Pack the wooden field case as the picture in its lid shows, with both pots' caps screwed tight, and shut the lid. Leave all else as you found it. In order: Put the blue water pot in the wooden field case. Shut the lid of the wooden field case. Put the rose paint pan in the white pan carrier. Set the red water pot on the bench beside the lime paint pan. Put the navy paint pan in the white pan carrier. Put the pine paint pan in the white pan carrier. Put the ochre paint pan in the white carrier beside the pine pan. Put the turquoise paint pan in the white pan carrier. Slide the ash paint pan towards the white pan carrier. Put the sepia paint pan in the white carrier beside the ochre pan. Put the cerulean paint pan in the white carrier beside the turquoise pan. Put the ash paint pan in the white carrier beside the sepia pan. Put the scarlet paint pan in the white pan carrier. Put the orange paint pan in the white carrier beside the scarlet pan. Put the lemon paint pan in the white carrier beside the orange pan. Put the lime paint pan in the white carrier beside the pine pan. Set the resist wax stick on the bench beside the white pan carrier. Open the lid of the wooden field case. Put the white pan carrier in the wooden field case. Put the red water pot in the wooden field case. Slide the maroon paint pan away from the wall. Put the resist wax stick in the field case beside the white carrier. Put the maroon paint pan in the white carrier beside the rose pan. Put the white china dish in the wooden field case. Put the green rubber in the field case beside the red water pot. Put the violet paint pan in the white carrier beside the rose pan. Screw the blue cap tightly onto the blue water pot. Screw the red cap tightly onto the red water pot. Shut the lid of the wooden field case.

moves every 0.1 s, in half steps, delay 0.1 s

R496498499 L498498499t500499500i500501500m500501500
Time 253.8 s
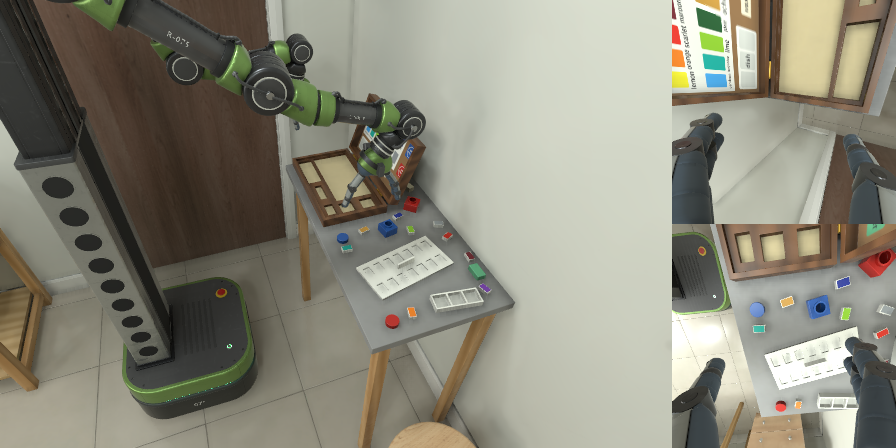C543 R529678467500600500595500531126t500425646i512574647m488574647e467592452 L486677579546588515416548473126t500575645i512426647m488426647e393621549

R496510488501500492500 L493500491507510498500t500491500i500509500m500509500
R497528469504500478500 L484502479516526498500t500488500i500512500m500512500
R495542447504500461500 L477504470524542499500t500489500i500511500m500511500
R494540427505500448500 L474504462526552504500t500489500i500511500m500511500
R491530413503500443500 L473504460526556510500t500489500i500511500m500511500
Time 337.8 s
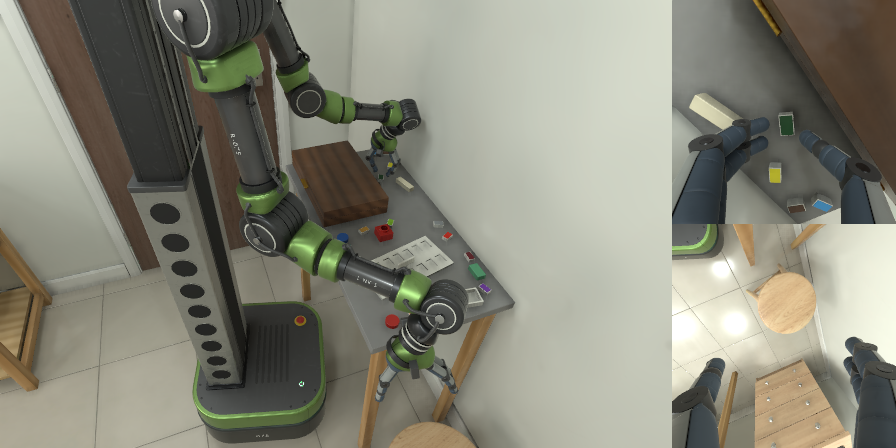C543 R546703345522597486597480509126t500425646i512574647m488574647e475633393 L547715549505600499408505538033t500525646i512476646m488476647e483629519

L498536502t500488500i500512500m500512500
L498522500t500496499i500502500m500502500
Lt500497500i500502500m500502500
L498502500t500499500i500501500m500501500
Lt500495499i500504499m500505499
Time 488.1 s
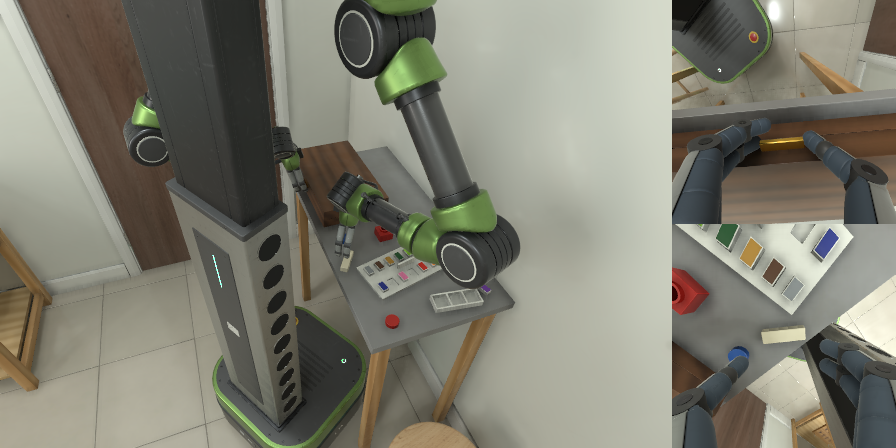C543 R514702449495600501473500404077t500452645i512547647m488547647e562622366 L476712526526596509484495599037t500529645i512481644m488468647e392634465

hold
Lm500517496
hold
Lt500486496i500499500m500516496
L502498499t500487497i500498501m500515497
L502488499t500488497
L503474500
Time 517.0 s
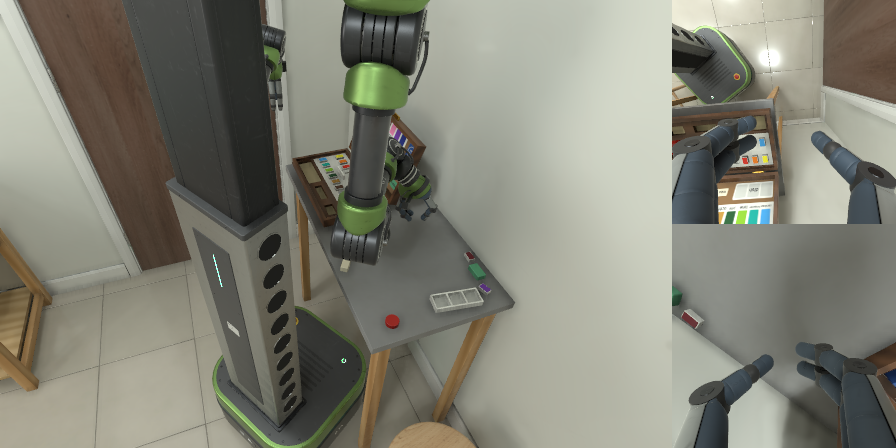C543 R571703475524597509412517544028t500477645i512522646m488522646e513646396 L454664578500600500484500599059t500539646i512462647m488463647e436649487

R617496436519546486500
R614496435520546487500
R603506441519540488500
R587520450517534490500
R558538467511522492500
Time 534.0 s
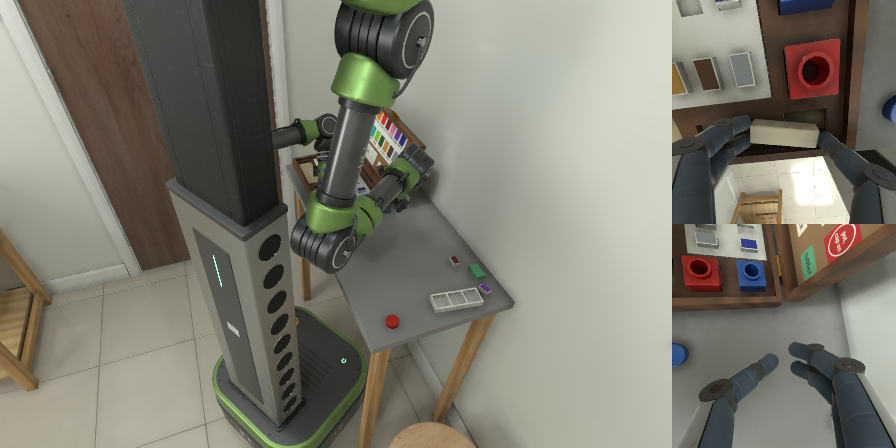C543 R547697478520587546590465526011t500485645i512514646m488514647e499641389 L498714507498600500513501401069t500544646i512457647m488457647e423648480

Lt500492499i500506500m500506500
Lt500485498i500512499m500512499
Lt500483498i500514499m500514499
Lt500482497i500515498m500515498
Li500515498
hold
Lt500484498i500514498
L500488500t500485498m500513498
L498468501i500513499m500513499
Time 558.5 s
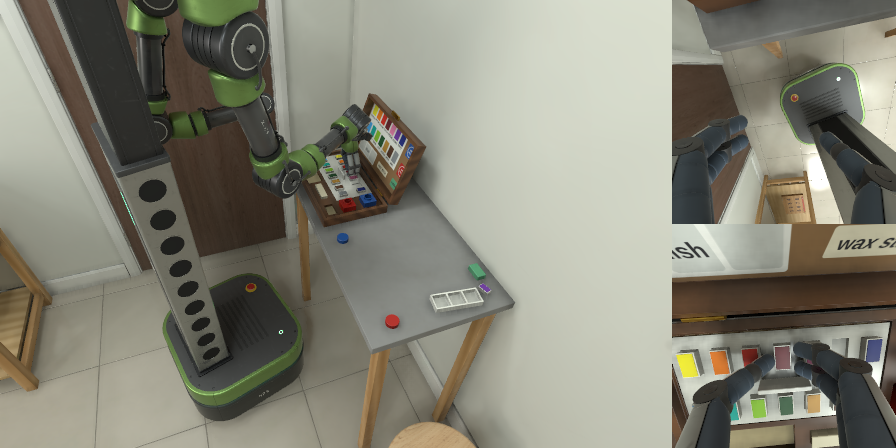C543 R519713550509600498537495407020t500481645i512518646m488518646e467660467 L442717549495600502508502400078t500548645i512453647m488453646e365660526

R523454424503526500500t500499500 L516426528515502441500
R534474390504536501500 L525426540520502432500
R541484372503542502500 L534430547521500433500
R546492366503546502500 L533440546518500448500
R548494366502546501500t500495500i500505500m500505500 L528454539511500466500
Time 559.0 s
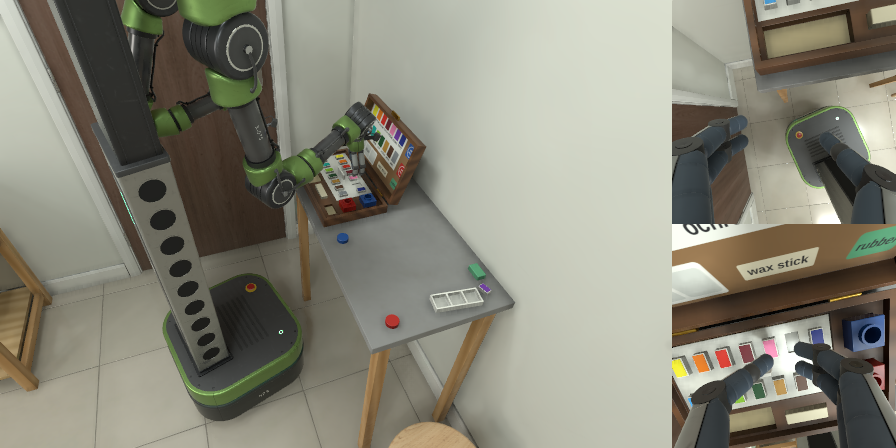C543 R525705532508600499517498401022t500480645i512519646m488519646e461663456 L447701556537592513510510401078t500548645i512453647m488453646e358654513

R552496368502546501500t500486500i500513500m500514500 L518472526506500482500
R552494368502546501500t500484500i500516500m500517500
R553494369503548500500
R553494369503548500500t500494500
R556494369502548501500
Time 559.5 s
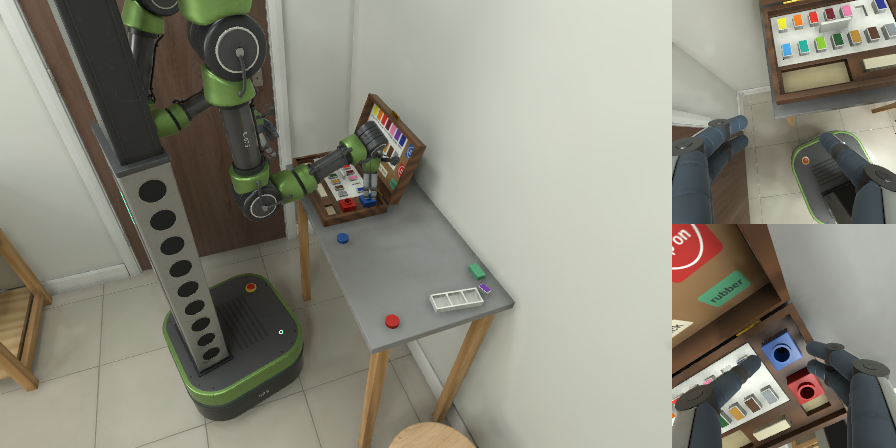C543 R536704504506600499482500402054t500464645i512535646m488535646e453664448 L451697561547587516512512401078t500548645i512453647m488453646e359654511

R559494368502546501500
R560496370502546501500
R562496371502548501500
R565494373500548500500
R567494375499548502500
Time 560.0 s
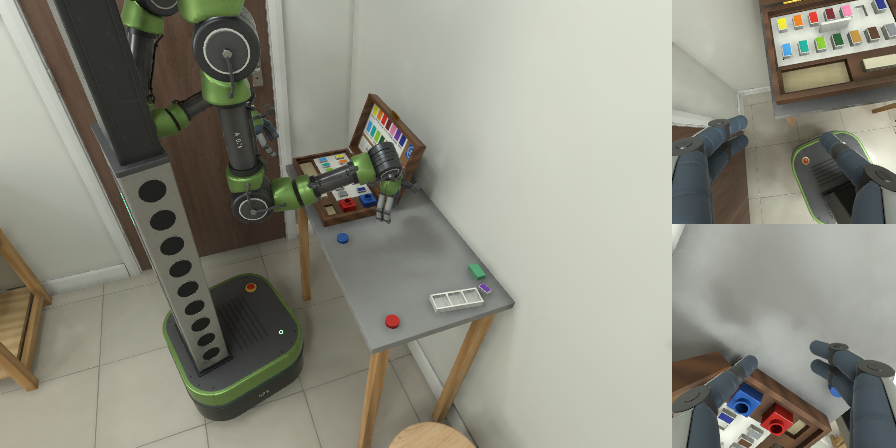C543 R548703477504600500450502414056t500463645i512536646m488537646e454664448 L451697561547587516512512401078t500548645i512453647m488453646e359654511

R568494376499548502500
R570494374500548503500
R571494375502548501500
R573494377500548500500
R574494378499548502500
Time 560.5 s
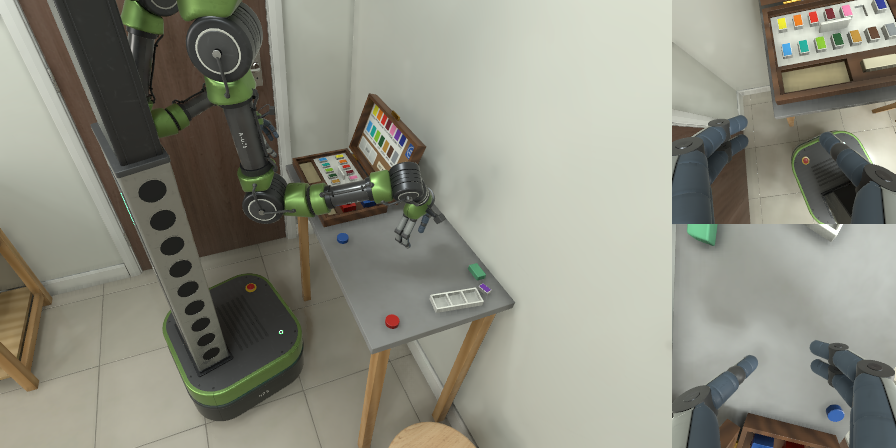C543 R563702450502600500423502436056t500463645i512536646m488537646e465663446 L451697561547587516512512401078t500548645i512453647m488453646e359654511

R576492379499548502500
R577492380499546502500
R575494384499546502500
R572504394499542502500
R561518411500538500500
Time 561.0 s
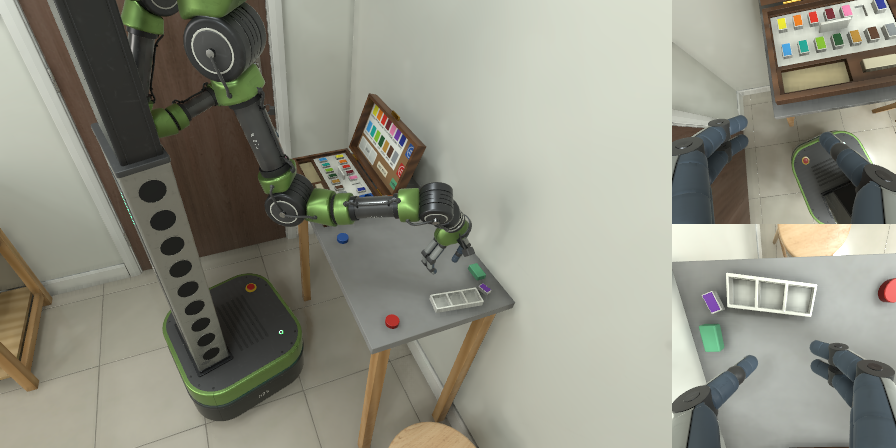C543 R579701425500600500406500466056t500463645i512536646m488537646e482658440 L451697561547587516512512401078t500548645i512453647m488453646e359654511

R540536442498524499500
R519548472498512499500
R503542492
R498526499
hold
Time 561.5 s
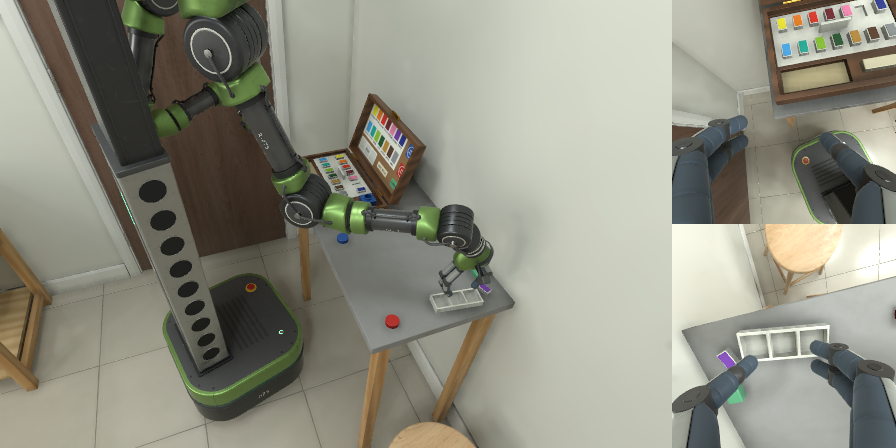C543 R587709415500600500402500480056t500463645i512536646m488537646e487656437 L451697561547587516512512401078t500548645i512453647m488453646e359654511

hold
hold
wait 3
R498496503
hold
L497498500
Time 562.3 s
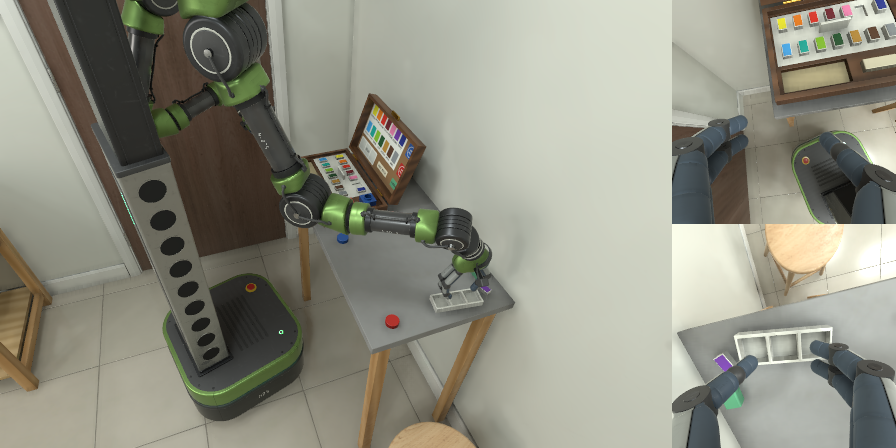C543 R586710415500600500402500480056t500463645i512536646m488537646e487656437 L451697561547587516512512401078t500548645i512453647m488453646e359654511

hold
hold
R498514503
R498532503
R498544503
R496544502
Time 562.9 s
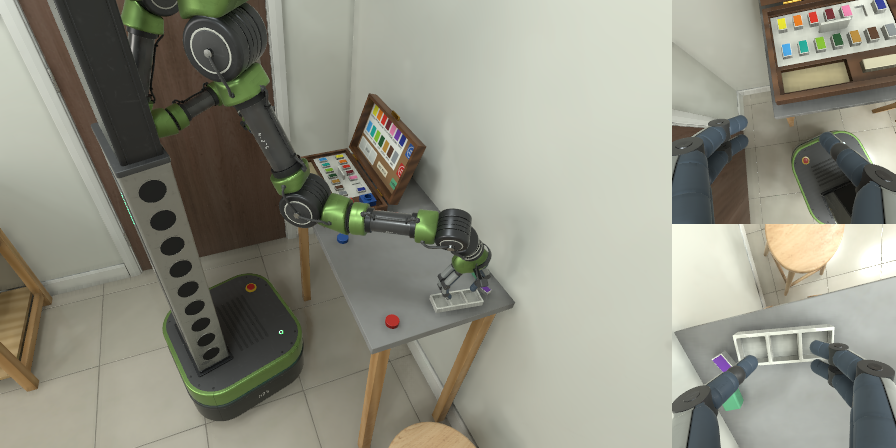C543 R586713415500600500402500479056t500463645i512536646m488537646e487656437 L451697561547587516512512401078t500548645i512453647m488453646e359654511

R497530500
R497518500t500504500i500496500m500496500
R497508500t500510500i500495500m500490500
R499506502t500505500m500495500
Rt500505500i500495500m500495500
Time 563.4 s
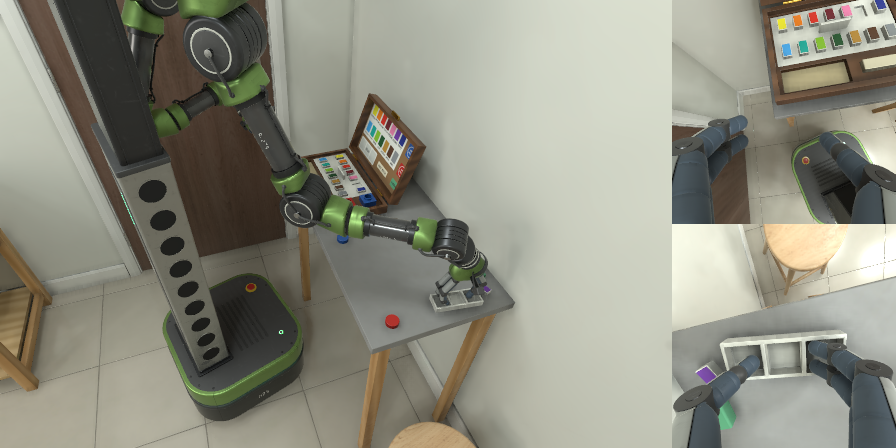C543 R586719415500600500402500479047t500468645i512533646m488532647e487656437 L451697561547587516512512401078t500548645i512453647m488453646e359654511

Rt500499500i500495500m500501500
Rt500504500i500498500m500497500
Rt500512497i500492498m500490498
Rt500520494i500486497m500484496
Rt500521493i500484496m500483496
Rt500521493i500483496m500482496
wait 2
R497470500
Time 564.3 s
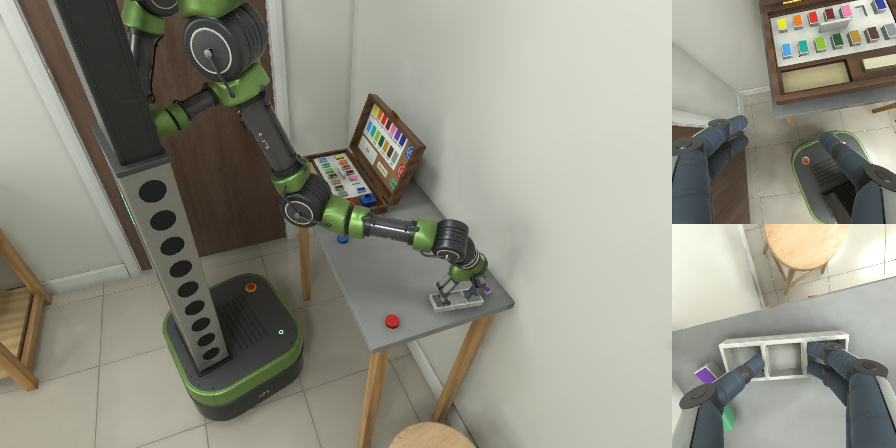C543 R587719416500600500402500479042t500471645i512531646m488530646e487656437 L451697561547587516512512401078t500548645i512453647m488453646e359654511

R494444505
R476428527500490500500
R453432557500480500500
R432450584500470503500 L496500502
R422468601500464503500
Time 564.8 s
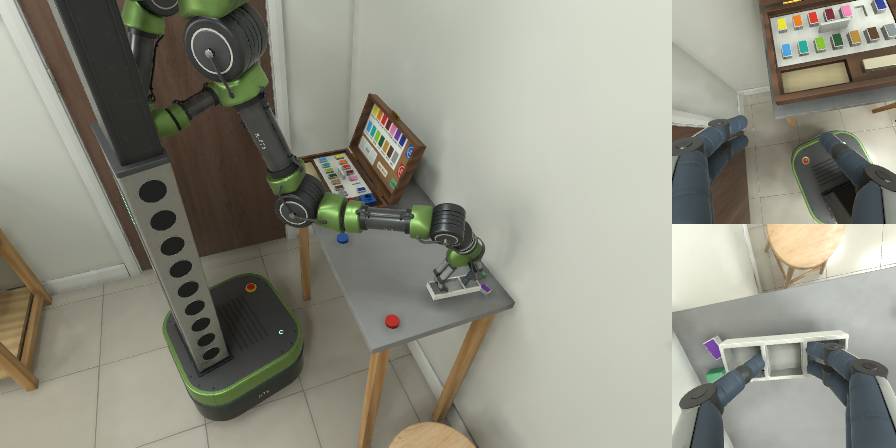C543 R581708423500600500404500471042t500471644i512531646m488530646e481659440 L451697561547587516512512401078t500548645i512453647m488453646e359654511

R416482609500460503500
R413490612502460501500
R413492612502460501500
R413492612503460502500
R414492611502460504500
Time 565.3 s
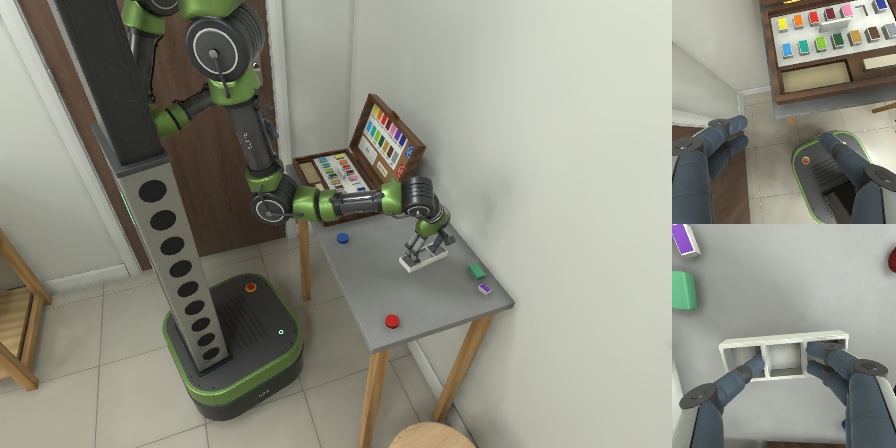C543 R563705447499600499417499445042t500471644i512531646m488530646e464663447 L451697561547587516512512401078t500548645i512453647m488453646e359654511

R414492611502458504500
R413494612502458504500
R413494612503460502500
R413494612503460502500
R414494611503460502500
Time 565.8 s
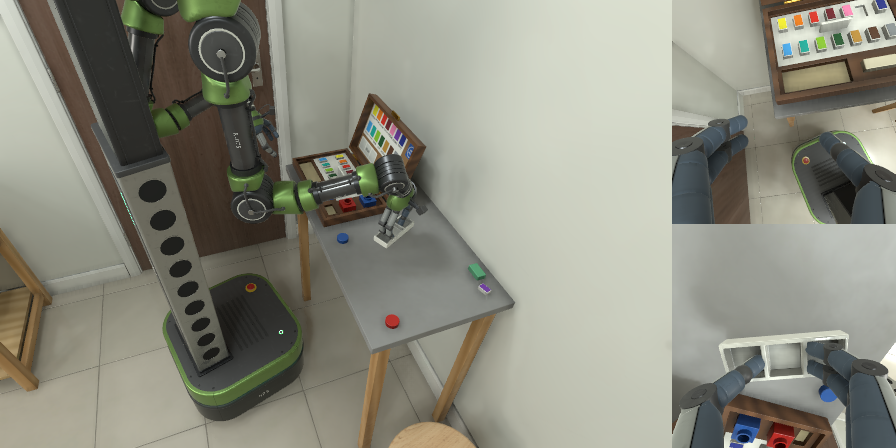C543 R545704470497600499437498423042t500471644i512531646m488530646e451664448 L451697561547587516512512401078t500548645i512453647m488453646e359654511

R414494611503460502500
R414494611503460502500
R415494614503460502500
R413494612505460504500
R415494614505460504500
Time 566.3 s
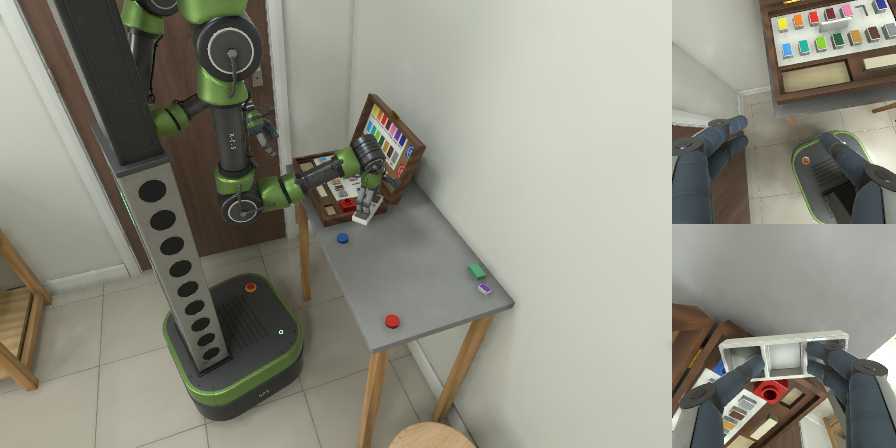C543 R527703494496600499462498408042t500471644i512531646m488530646e445663445 L451697561547587516512512401078t500548645i512453647m488453646e359654511

R414494611505460504500
R414494611503458502500
R414494611503458502500
R413494612505460504500
R415494614505460504500
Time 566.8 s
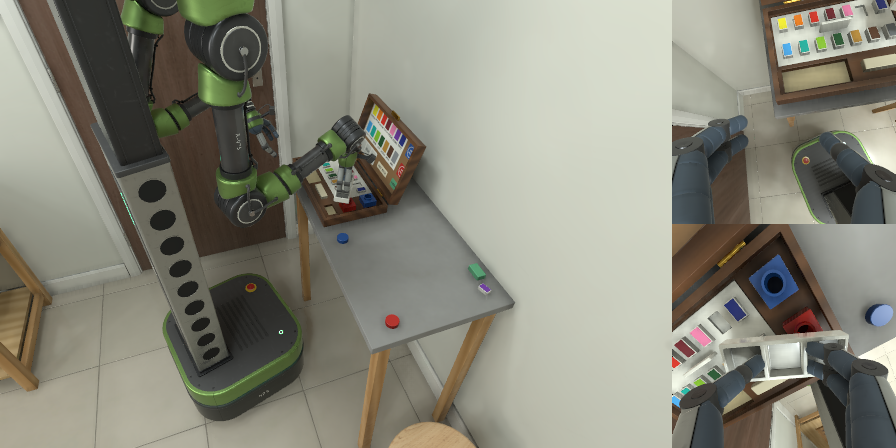C543 R509702517494600499491499400042t500471644i512531646m488530646e448663444 L451697561547587516512512401078t500548645i512453647m488453646e359654511

R415492614505460504500
R415492614505460504500
R413494612505460504500
R414496611505460504500
R420504603505464504500
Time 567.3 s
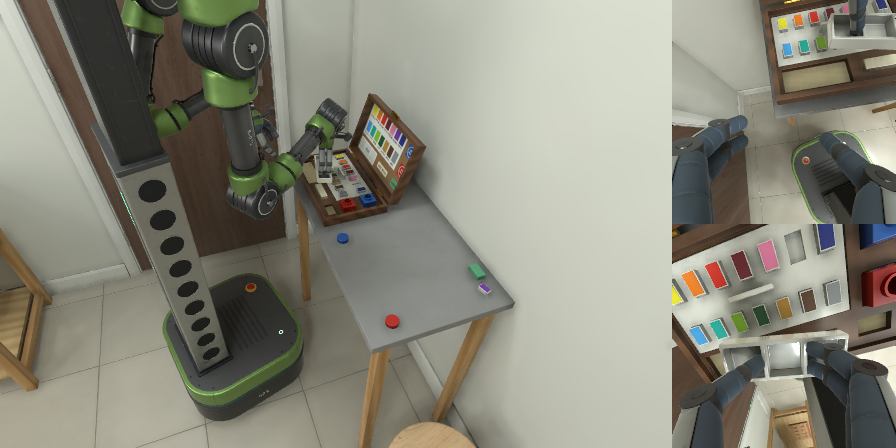C543 R491701541493600499520501402042t500471644i512531646m488530646e455664452 L451697561547587516512512401078t500548645i512453647m488453646e359654511

R433516590503468502500
R455532559503478502500
R477544530
R491540508
R497526500
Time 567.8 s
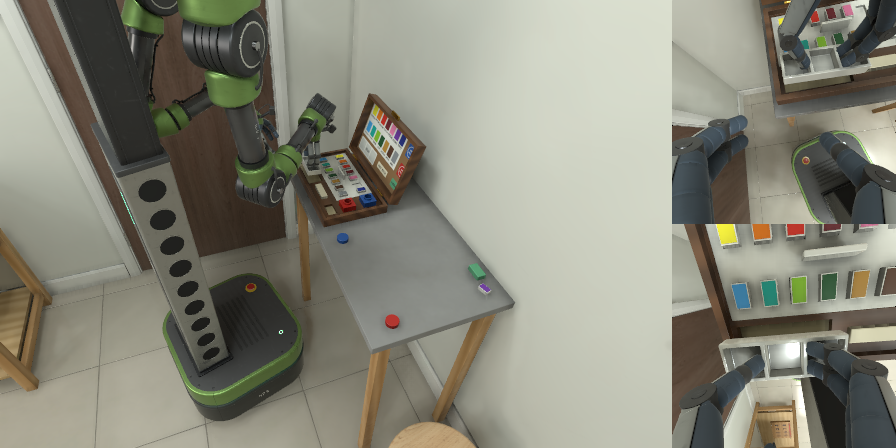C543 R482707553491600499535502406042t500471644i512531646m488530646e457663459 L451697561547587516512512401078t500548645i512453647m488453646e359654511

hold
hold
hold
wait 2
Rt500520495i500482496m500481495
hold
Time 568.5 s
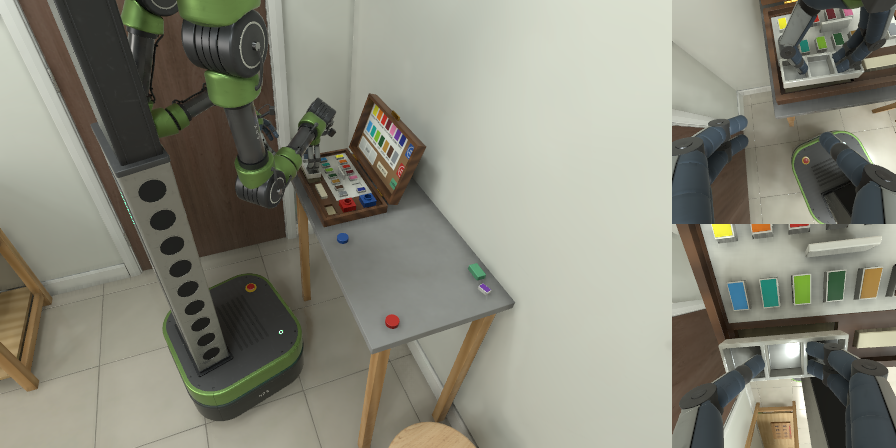C543 R482709553491600500535503406042t500471644i512531646m488530646e457663459 L451697561547587516512512401078t500548645i512453647m488453646e359654511

hold
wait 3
R500500497
hold
hold
R500498497
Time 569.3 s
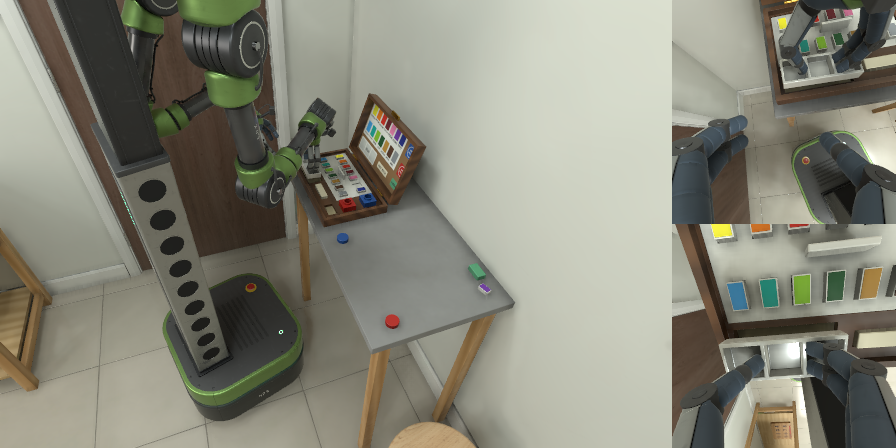C543 R482709553491600500535503406042t500471645i512530646m488530646e457663459 L451697561547587516512512401078t500548645i512453647m488453646e359654511

hold
Rt500519494i500484496m500483495
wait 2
R500506497501500498500
R500512497502498497500
R500518497t500520493i500483495m500482495
R500516497
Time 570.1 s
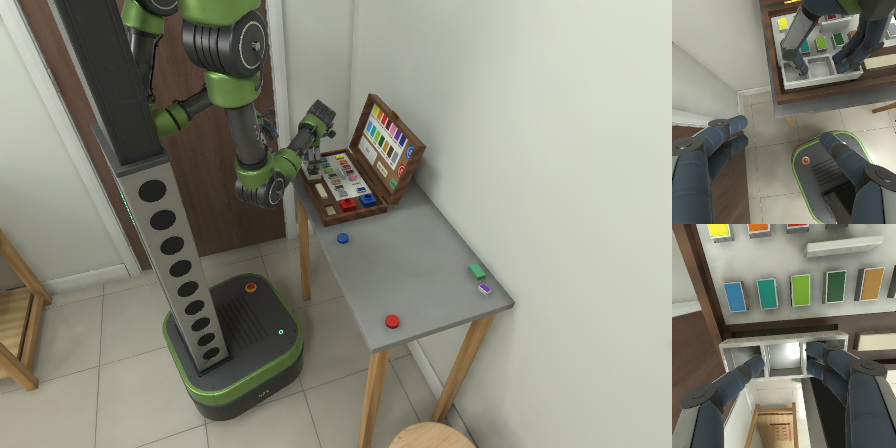C543 R483711553492600501535503407042t500471645i512530646m488530646e457663458 L451697561547587516512512401078t500548645i512453647m488453646e359654511

R498512499501500498500
R500508497
R501504498
R504502498
R502500497500500497500
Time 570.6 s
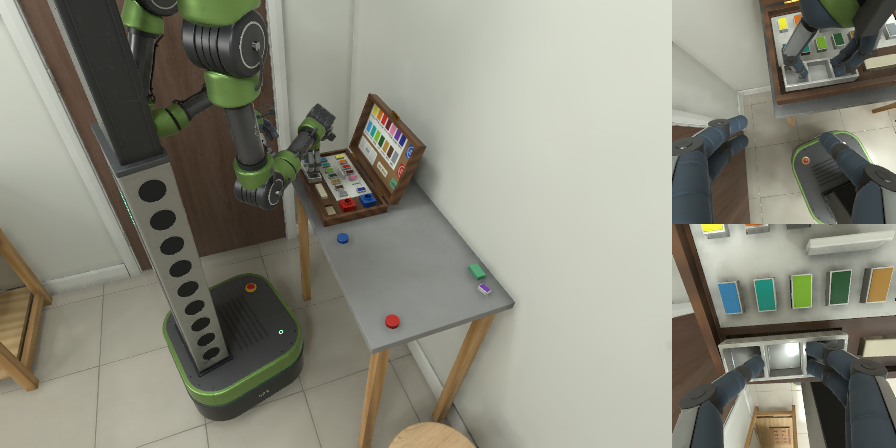C543 R483713553493600501536503407042t500471645i512530646m488530646e456663457 L451697561547587516512512401078t500548645i512453647m488453646e359654511

R500502497501500493500
R497506498500500487500
R497508498500500487500
R494510498500500490500
R496510499501500493500
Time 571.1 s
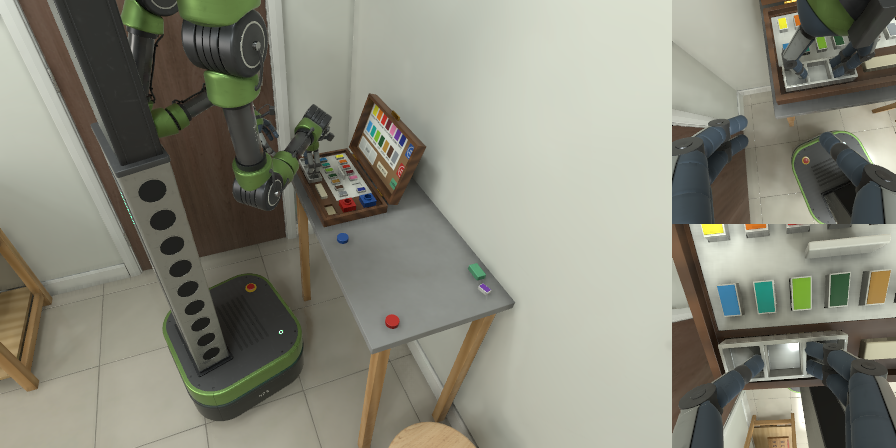C543 R483714553500600501536501407042t500470645i512530646m488530646e456663456 L451697561547587516512512401078t500548645i512453647m488453646e359654511

R497508498
Rt500516496i500488497m500487497
Rt500505499i500496499m500495499
R498500499t500499500i500501500m500501500
Rt500498500i500502500m500502500
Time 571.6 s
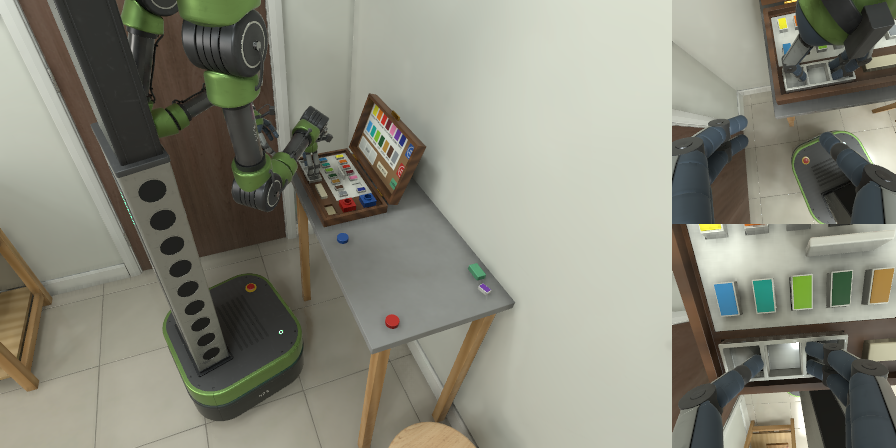C543 R483716553502600501536500407044t500469645i512531646m488530646e455663456 L451697561547587516512512401078t500548645i512453647m488453646e359654511

Rt500497500i500503500m500503500
Rm500503500
Ri500502500
hold
Rm500502500
Rm500502500
Rm500502500
Rm500502500
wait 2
R500470497
R502444494
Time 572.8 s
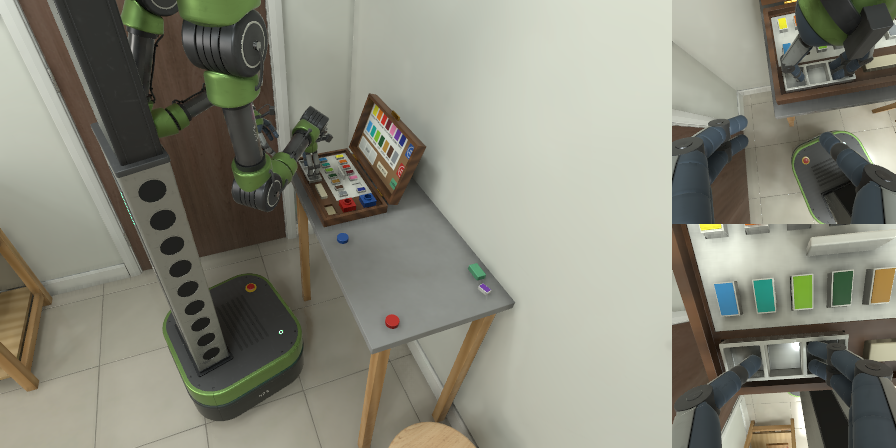C543 R483715553502600501536500407050t500466645i512534646m488534646e455663456 L451697561547587516512512401078t500548645i512453647m488453646e359654511

R522430479501500498500
R545438459501498498500t500503501i500496501m500497501
R570460435505494496500t500504501i500490501m500489501
R589478417511490493500t500504500i500494500m500490500
R598492406515484487500t500505500i500494500m500494500
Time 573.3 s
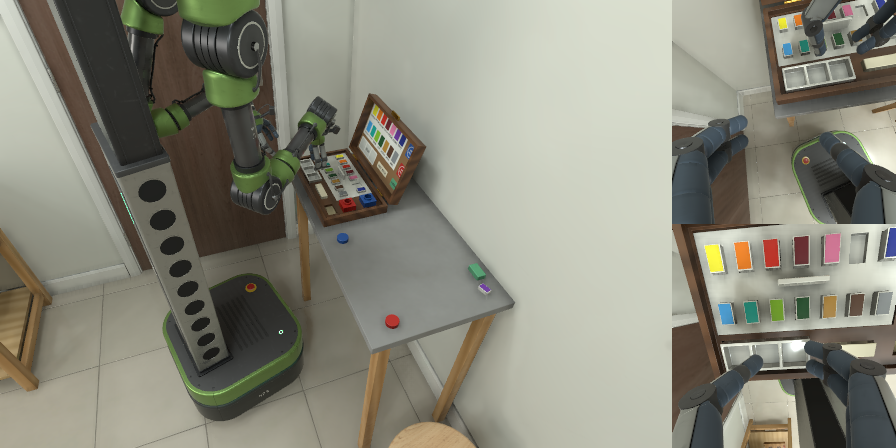C543 R493704544503600504538503408040t500470646i512527647m488527647e454664452 L451697561547587516512512401078t500548645i512453647m488453646e359654511

R602494404517480481500t500505500m500497500
R601496406518474473500t500502500i500498500m500498500
R601496406516470469500t500507498i500493498m500492498
R601498406510464465500t500501500i500499500m500499500
R601496406506460459500m500501500
